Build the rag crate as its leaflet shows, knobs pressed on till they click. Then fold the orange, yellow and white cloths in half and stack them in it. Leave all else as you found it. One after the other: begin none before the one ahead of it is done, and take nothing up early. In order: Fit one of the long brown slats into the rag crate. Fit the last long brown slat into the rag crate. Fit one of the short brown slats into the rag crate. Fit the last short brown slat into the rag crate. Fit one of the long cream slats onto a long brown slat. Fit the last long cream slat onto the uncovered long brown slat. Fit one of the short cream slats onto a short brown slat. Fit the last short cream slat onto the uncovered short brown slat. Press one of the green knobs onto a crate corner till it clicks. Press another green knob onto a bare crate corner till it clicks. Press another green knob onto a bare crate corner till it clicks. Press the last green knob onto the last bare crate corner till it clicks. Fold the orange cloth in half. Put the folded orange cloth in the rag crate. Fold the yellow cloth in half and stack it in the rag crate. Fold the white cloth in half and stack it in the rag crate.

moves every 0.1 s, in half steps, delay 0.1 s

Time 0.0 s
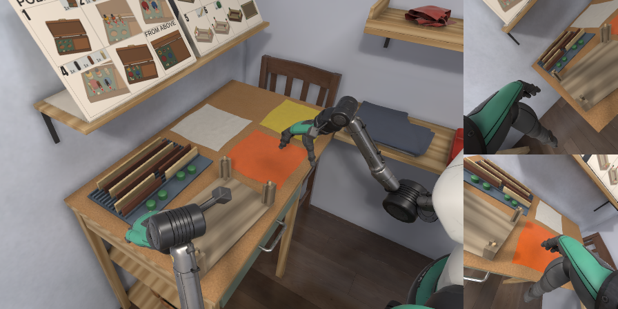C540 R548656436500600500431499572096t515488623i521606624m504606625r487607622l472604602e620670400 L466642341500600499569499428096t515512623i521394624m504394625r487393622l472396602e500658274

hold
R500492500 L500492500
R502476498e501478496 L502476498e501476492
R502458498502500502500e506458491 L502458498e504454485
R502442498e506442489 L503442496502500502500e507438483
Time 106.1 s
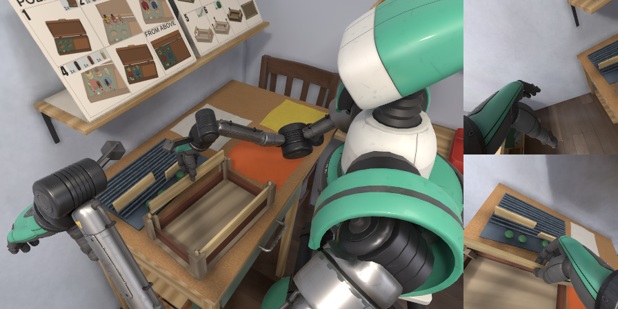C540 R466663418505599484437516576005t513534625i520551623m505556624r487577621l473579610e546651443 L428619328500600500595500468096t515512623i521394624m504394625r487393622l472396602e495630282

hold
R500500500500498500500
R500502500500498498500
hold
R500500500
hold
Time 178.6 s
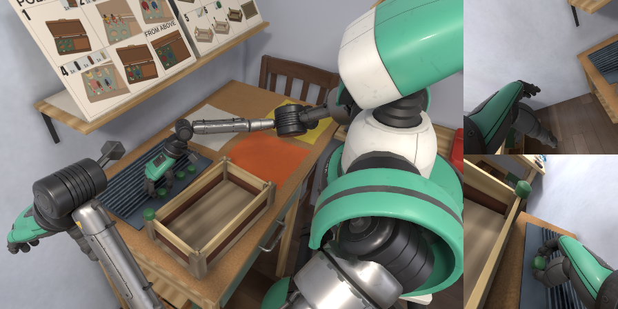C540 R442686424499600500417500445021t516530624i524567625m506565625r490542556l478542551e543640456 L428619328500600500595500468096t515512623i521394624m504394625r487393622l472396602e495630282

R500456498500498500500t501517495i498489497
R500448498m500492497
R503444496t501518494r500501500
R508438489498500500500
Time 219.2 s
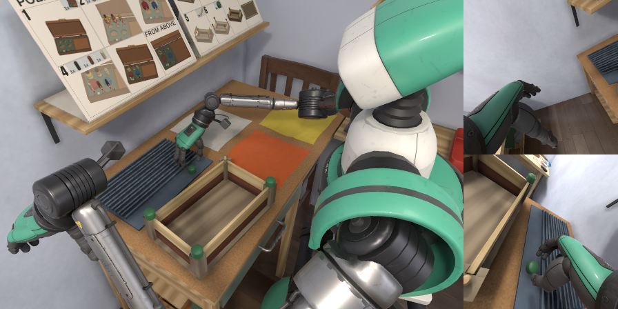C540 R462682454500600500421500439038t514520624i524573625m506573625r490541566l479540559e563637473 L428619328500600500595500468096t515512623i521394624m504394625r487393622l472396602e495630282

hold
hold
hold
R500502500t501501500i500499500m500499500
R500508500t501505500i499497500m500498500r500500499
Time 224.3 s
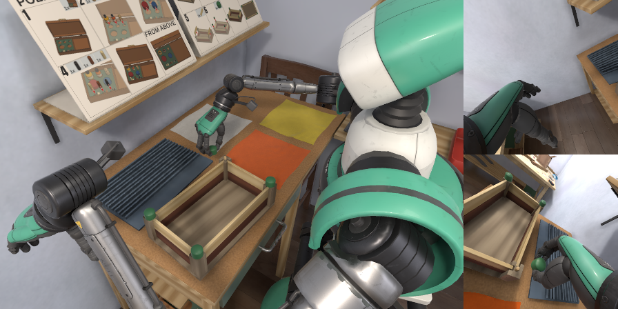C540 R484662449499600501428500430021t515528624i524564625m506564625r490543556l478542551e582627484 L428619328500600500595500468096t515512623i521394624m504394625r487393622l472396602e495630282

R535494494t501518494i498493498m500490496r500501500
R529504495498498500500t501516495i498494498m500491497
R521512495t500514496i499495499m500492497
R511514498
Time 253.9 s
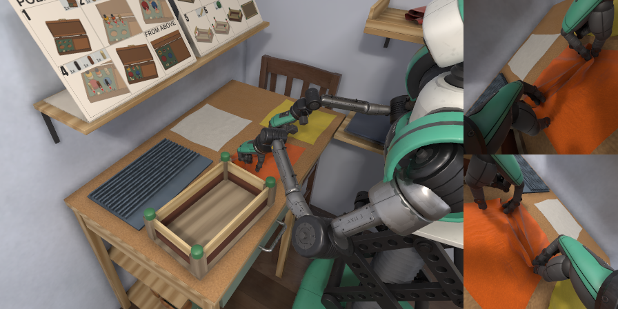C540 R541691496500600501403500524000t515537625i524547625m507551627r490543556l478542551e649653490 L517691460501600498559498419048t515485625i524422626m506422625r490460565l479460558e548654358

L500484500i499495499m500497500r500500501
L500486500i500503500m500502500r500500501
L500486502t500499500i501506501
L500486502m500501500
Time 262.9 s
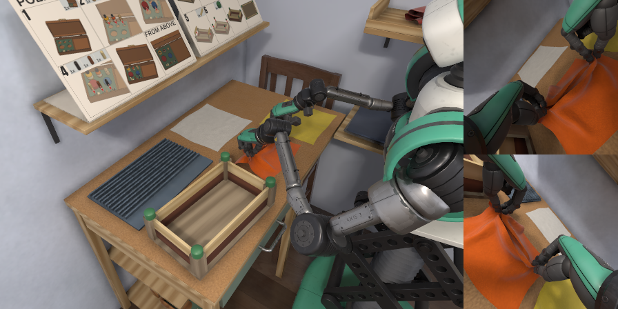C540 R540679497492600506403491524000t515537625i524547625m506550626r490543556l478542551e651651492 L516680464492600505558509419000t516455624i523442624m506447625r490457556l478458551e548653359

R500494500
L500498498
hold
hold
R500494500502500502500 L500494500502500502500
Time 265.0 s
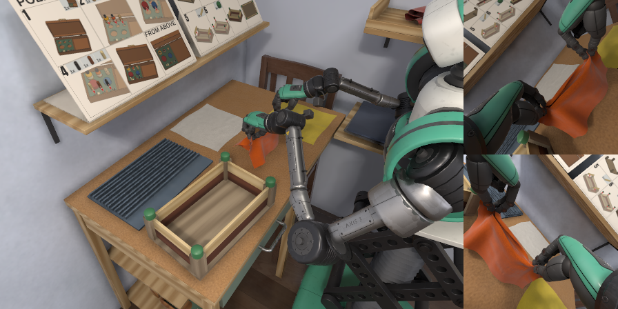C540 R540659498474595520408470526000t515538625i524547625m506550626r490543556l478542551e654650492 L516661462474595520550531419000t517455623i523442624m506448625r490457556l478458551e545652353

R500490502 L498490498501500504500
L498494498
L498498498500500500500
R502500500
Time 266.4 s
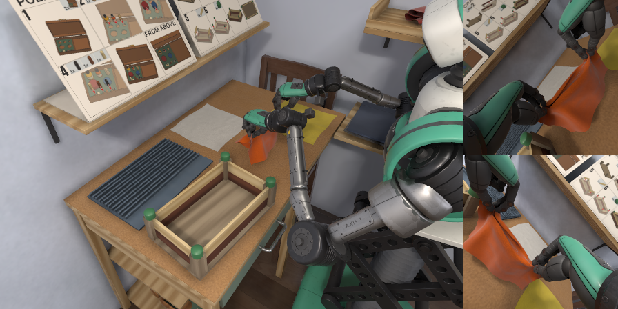C540 R540658499473594521409468526000t515538625i524548625m506550626r490543556l478542551e654650492 L516659463473594521549532419000t517455623i523441624m506448625r490457556l478458551e545652353

R486504512498500498500 L485504508498498498500
R484506514 L480504509
R479504515498498498500 L478504511498498498500
R477506517 L476504512498498498500
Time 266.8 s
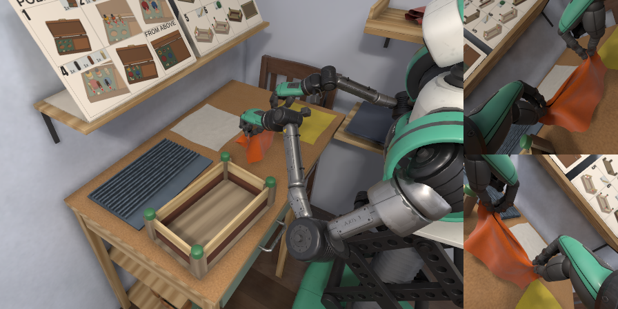C540 R537658501474595520408469526000t515538625i524547625m506550626r490543556l478542551e650650493 L513660464474594520550531419000t517454623i523441624m506448625r490457556l478458551e544651356

R474506520499498496500 L473506514496498497500
R472508522 L471506516496498497500
R472508524499498496500 L469506517498498498500
R472508522 L469508515498498498500
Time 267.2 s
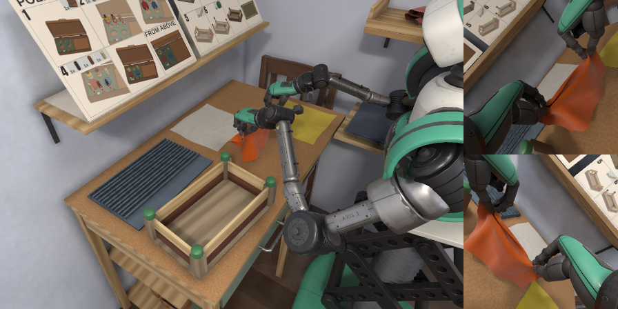C540 R531660504476595518407471525000t515538625i524547625m506550626r490543556l478542551e645650495 L508661468476595518552528419000t517454623i523441624m506448625r490457556l478458551e543649360

R473508520498498498500 L473510514498498498500
R479512517496498497500 L478512511496498497500
R488516512497498495500 L485516506496498497500
R499522504 L496520499
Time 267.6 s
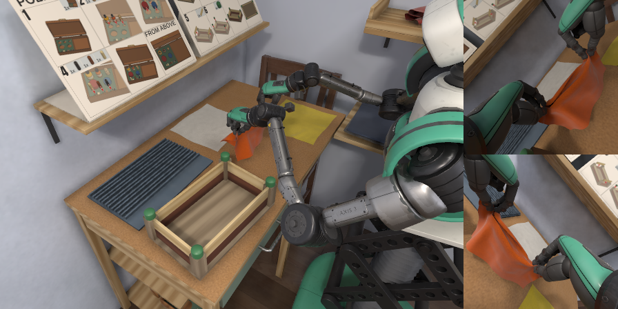C540 R526662508477596516407474524000t515538625i524548625m506550626r490543556l478542551e640650495 L503663471478596516554526420000t517454623i523441624m506448625r490457556l478458551e542648363

R507526497499500496500 L503526492498500498500
R513530494 L510530489497500495500
R517530493499500496500 L514532488
R520532491499500496500 L516532486496500497500
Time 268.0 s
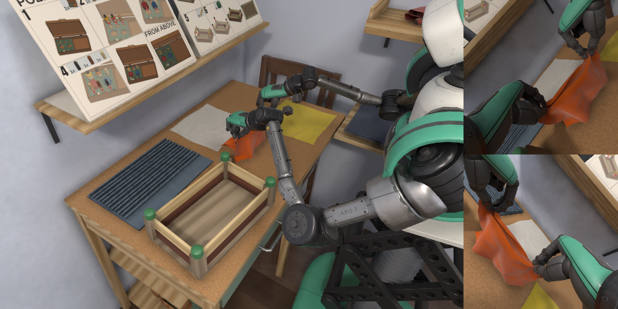C540 R527667507480597515406476524000t515538625i524548625m506550626r490543556l478542551e642650494 L504669470480597515554523419000t517454623i523441624m506448625r490457556l478458551e544649362

R520532491497500495500 L516532486496500497500
R520532491 L516530486497500495500
R522530489499500496500 L517530484
R522528489499500496500 L517530482496500497500
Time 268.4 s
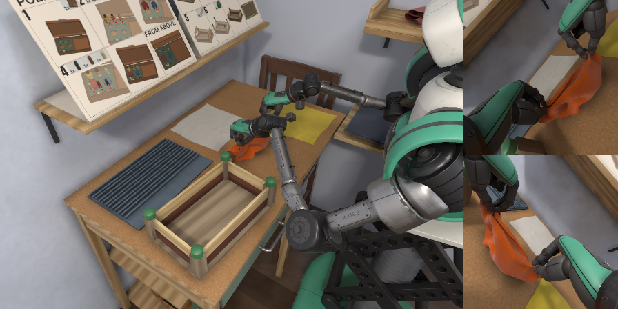C540 R531673505482597513405479525000t515538625i524547625m506550626r490543556l478542551e646651492 L508675467482598513555521419000t517454623i523441624m506448625r490457556l478458551e546652359

R524526488497500495500 L519528483496498497500
R524524488 L521526483496498497500
R527524486499500496500 L523524483496500497500
R529524486499500496500 L523524481
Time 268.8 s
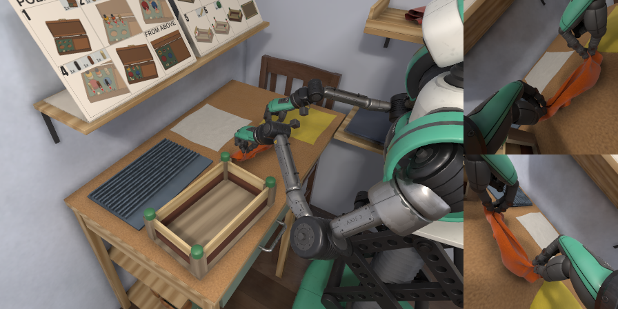C540 R536678501484598511405481525000t515538625i524547625m506550626r490543556l478542551e651652491 L513680464484598512556519419000t517454623i523441624m506448625r490457556l478458551e548654356

R529522486499500496500 L524524479497500495500
R529522484499500496500 L524524479e505506479
R529520484499500496500 L526520480
R529518484 L526518480498500498500
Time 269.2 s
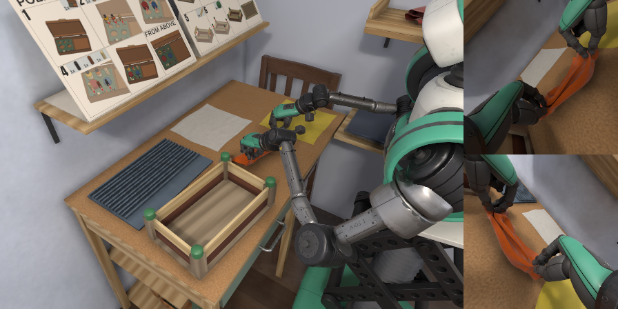C540 R541683498486599510405484525000t515538625i524548625m506550626r490543556l478542551e656652489 L518684461486598510556516419000t517454623i523441624m506448625r490457556l478458551e550656352

R529516484498500498500 L527518480496500497500
R531514483 L526514480
R531514483499500496500 L528512478
R531510483 L528510478498500498500
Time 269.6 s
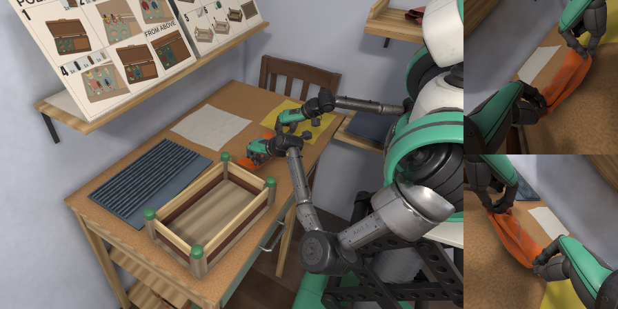C540 R547686494487599509405485526000t515538625i524548625m506550626r490543556l478542551e662651488 L524687457487599509556515418000t517454623i523441624m506448625r490457556l478458551e553658349

R531508485 L528510478
R529506484 L526508480
R527508486 L523508481498500500500
R524506488 L519506483
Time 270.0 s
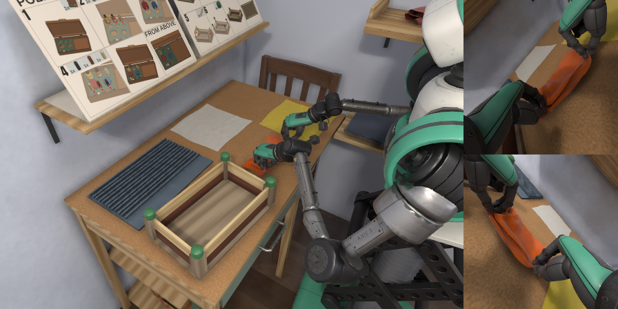C540 R552687491488599509404486526000t515538625i524548625m506550626r490543556l478542551e667650486 L529689454488599509556514418000t517454623i523441624m506448625r490457556l478458551e555659345

R520506489 L517506484
R517504493 L514506488
R515504494 L512506490
R511504496 L508504491
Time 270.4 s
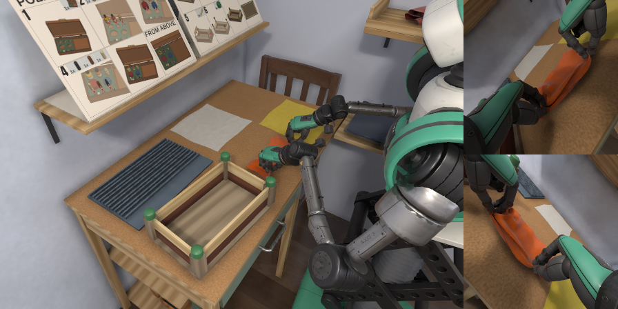C540 R556688488488599508404486526000t515538625i525548625m506550626r490543556l478542551e670649485 L533690451488599509556514418000t517454623i523441624m506448625r490457556l478458551e557660343

R509502497500500498500 L505502493
L501502494498500500500
hold
R502502502
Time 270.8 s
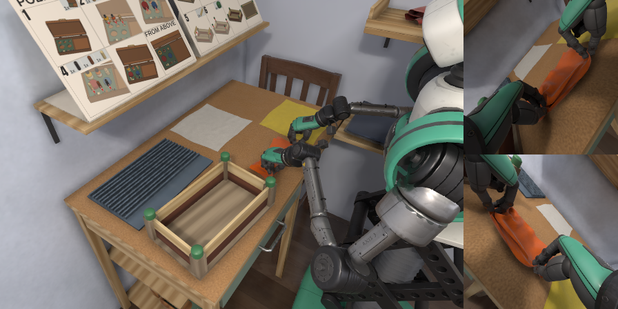C540 R557688488488599508404487526000t515538625i525548625m506550626r490543556l478542551e671649484 L534690450489599509556514418000t517454623i523441624m506448625r490457556l478458551e558660342

hold
Ri492481490m497479486 Lt503466480m499518489
Rt504531485i496491495m498488491r499499502l500499501 Lt501478488i498509497m500510493r500501502l500501501
Rt501505497i500509501m500508498r500498506l501499503 Lt499504498i500497500m501493498r500501504l501503503
Rt500486499i500521501m499521500r500499506l501497506 Lt497523501i500489501m500481500r500503507l501502505
Rt499481499i498522499m499519499r500498508l501498507 Lt496527502i501488501m499480501r500502508
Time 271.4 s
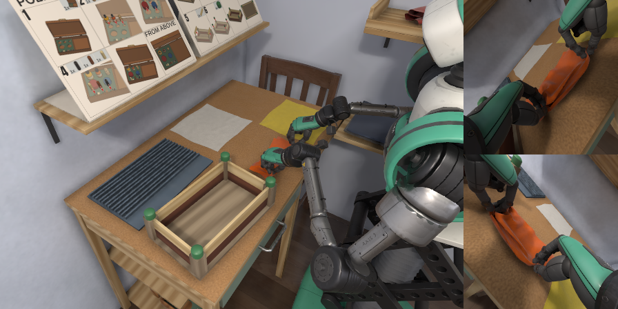C540 R557688488489599509404487526004t516539623i525557626m507558625r490541561l479540554e671649484 L534690450488599508556513418004t518458622i523437624m507441624r490459560l479461554e557660342

Rt499480501i499517499m499516500r500499505 Lt497524502m499485501r500501505l500500503
Rt500492500i499507499m499505499r500499503 Lt499509500m500495500r500500502
Ri500501500m499501500r500500501l500500501 Lt500501500i500499500r500500501l500500502
Lm500501500r500500501
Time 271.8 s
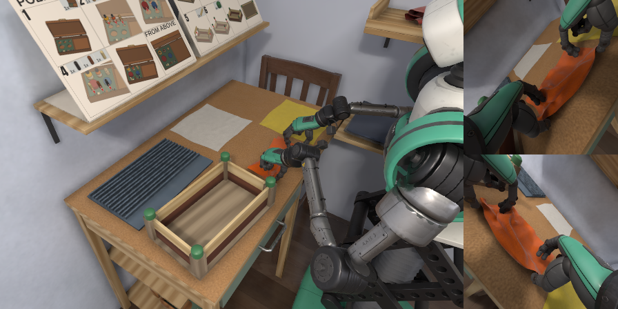C540 R557688488489599509404487526036t515521624i524572625m506572625r490540566l479539559e671649484 L534690450489599508556513418037t515479624i524428625m506427625r490460565l478461558e557660342

Ll500500502
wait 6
R500496500498500500500 L500496500
R502492500 L500492500498498498500
R502486502498502498500 L500486498
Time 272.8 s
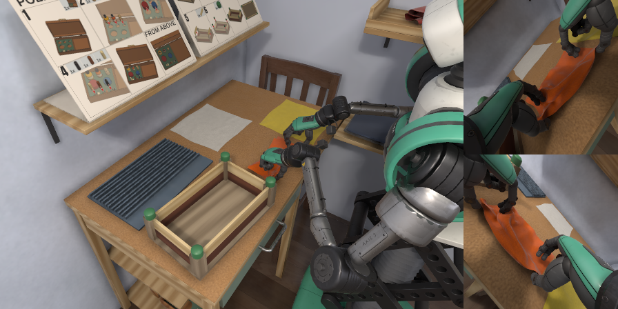C540 R557688488489599508404487526036t515521624i524572625m506572625r490540566l479539559e671649485 L534690450489599508556513418036t515479624i524428625m506428625r490460566l478461559e557660342

R502484500 L500484498498496498500
R502480500498504498500 L501480496498496498500
R504478503496504497500 L499476496499496496500
R505474507497506495500 L497474493499494496500
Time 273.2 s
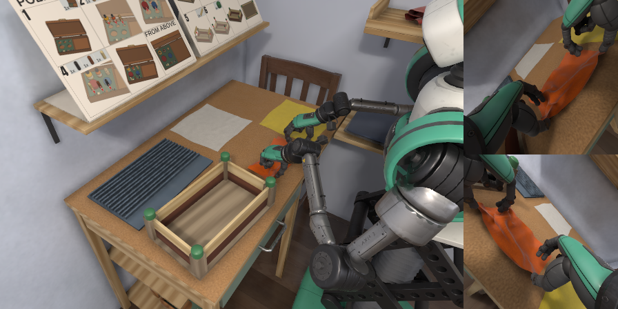C540 R558684488491599506405489528036t515521624i524572625m506572625r490540566l479539559e670649486 L534686449491599507559511420036t515479624i524428625m506428625r490460566l478461559e557660343

R507474509497506495500 L495474491499492496500
R507474509498508498500 L495474491499492496500
R509474509498508498500 L494474489497492495500
R509476509496508497500 L494476489496492497500
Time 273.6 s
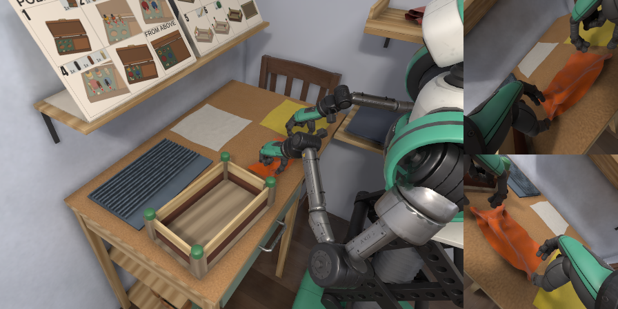C540 R560679490493600505406492533036t515521624i524572625m506572625r490540566l479539559e670648487 L533681447494600505563508423036t515479624i524428625m506428625r490460566l478461559e556659344

R507478509497506495500 L493478491498494498500
R505480507498506498500 L495482493498494498500
R505484507498506498500 L495484493498496498500
R503488505 L497486493498496498500e492494501
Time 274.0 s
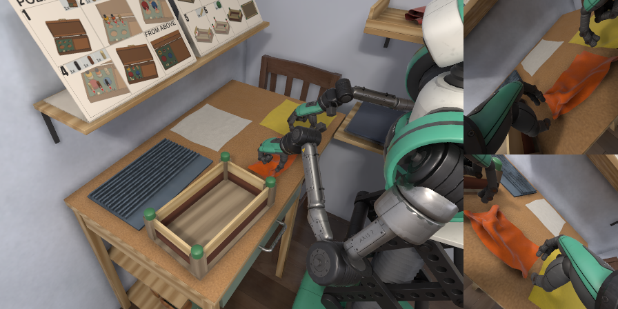C540 R561675492495600503408494538036t515521624i524572625m506572625r490540566l479539559e669648488 L532677446495600503567506426036t515479624i524428625m506428625r490460566l478461559e555659345

R501490504500502498500 L497490495e492496501
R502494502500502500500 L498494498e496498501
R502498500 Le498500500
hold
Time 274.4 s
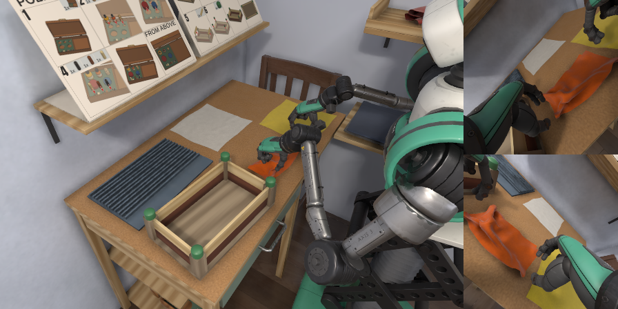C540 R561674492496600503408495539036t515521624i524572625m506572625r490540566l479539559e669648488 L531675445496600503567505426036t515479624i524428625m506428625r490460566l478461559e554658345

hold
L498502502500502500500t500503500i500497500m500497500
L493502503500504500500t500505500i500495500m500495500
L491502507498508498500
L488504510498512498500
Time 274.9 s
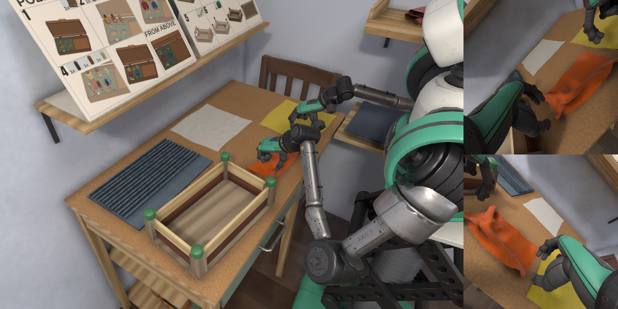C540 R561674492496600503408495539036t515521624i524572625m506572625r490540566l479539559e669648488 L531676446496600503566505425043t515482624i524424625m506424625r490460566l478461559e553658346

L484506514498516498500
L481506515498520500500
L479506517498522500500
L479508519498524498500
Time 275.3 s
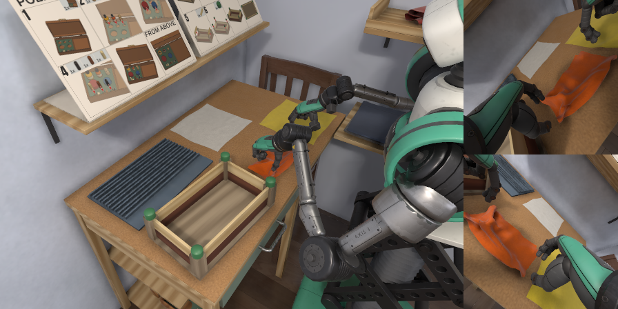C540 R561674492496600503408495539036t515521624i524572625m506572625r490540566l479539559e669648488 L527677448497600502556503417046t515483624i524423625m506423625r490460566l478461559e550656347

L476508521498526498500
L476508521498526498500
L474508520498526498500
L474508520498526498500
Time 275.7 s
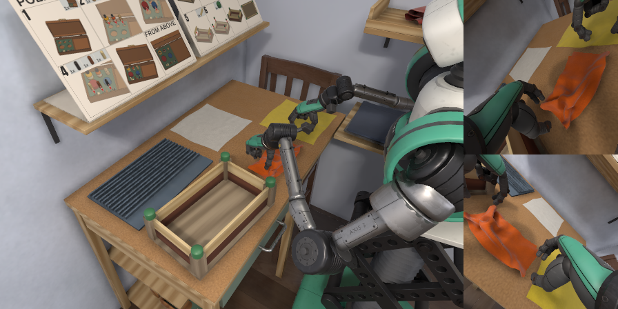C540 R561674492496600503408495539036t515521624i524572625m506572625r490540566l479539559e669648488 L523679452499600500540500409046t515483624i524423625m506423625r490460566l478461559e546653350

L476512521498526498500
L481516517498524498500
L486524512500516500500
L491534507500508500500
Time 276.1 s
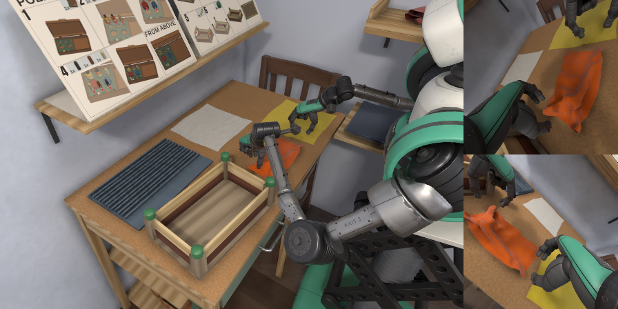C540 R561674492496600503408495539036t515521624i524572625m506572625r490540566l479539559e669648488 L518682456501600498524498403046t515483624i524423625m506423625r490460566l478461559e543650353

L497540504
L500538502
L500530500
L500520500
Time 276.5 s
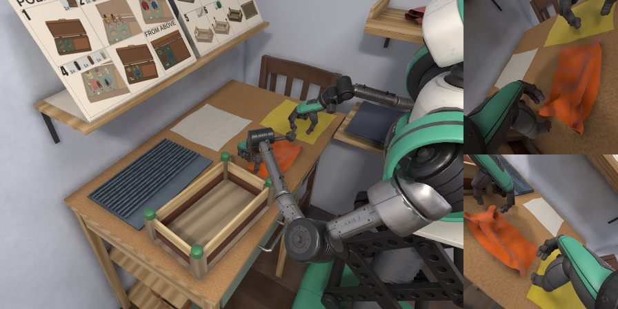C540 R561674492496600503408495539036t515521624i524572625m506572625r490540566l479539559e669648488 L517689457501600498522498402046t515483624i524423625m506423625r490460566l478461559e544651354

L500510498
hold
L500500500
L500500500
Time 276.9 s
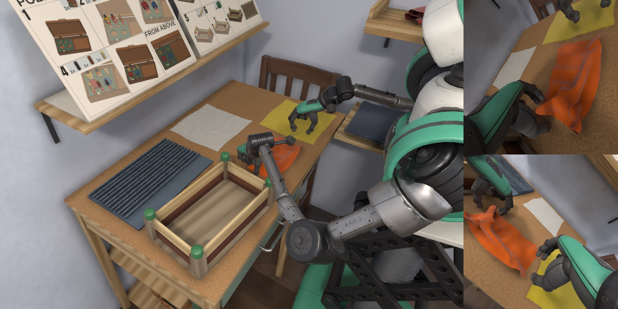C540 R561674492496600503408495539036t515521624i524572625m506572625r490540566l479539559e669648488 L518692457500600498522498402046t515483624i524423625m506423625r490460566l478461559e544651353

Lt500496500i500503500m500502500
L500496500t500494500i500505500m500505500
L500492502502500502500t500494500i500505500
L500492502t500495500i500505500m500504500
Lt500496500i500505500m500504500
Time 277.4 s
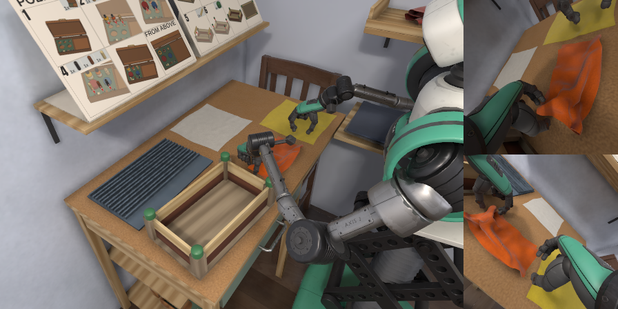C540 R561674492496600503408495539036t515521624i524572625m506572625r490540566l479539559e669648488 L517690457499600499522499402034t515477624i524428625m506428625r490460566l478461559e544651353

Lt500496500i500505500m500504500
Lt500496500i500505500m500504500
Lt500496500i500505500m500504500
Lt500496500i500505500m500504500
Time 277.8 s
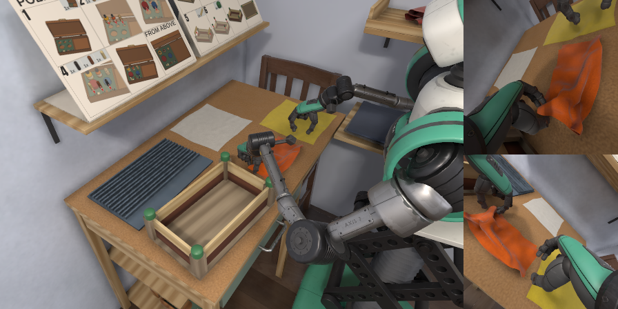C540 R561674492496600503408495539036t515521624i524572625m506572625r490540566l479539559e669648488 L517691457499600499522499402024t515473624i524434625m506433625r490460566l478461559e544651353

Lt500496500i500505500m500504500
Lt500496500i500505500m500504500
Lt500496500i500506500m500504500
Lt500496500i500506500m500504500
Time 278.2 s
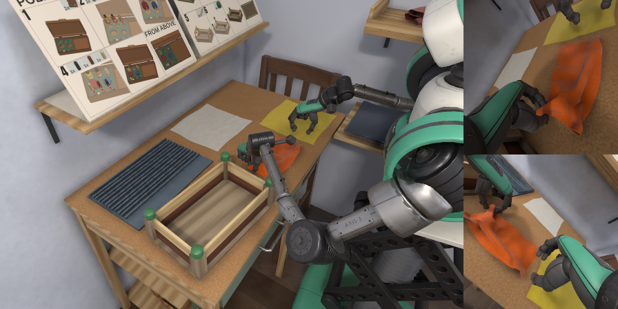C540 R561674492496600503408495539036t515521624i524572625m506572625r490540566l479539559e669648488 L517691457499600499522499402014t515468624i524441626m506438625r490460566l478461559e544651353

Lt500496500i500506500m500505500
Lt500496500i500506500m500505500
Lt500495500i500506500m500505500
Lt500495500i500506499m500505500
